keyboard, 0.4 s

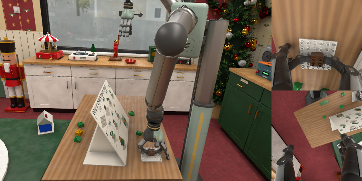R -49 95 1253, 0 100 0, -24 0 -97, 126, tips 0 -75 145, 23 74 147, 0 74 147, -23 74 147. L 110 609 734, 1 100 0, -100 1 -4, 26, tips 0 23 128, 23 -79 145, 0 -20 130, -23 -78 145. Base. Camera 621, 2 36 93, 100 -6 0

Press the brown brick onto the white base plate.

R> w1 L> f9 w1 x15
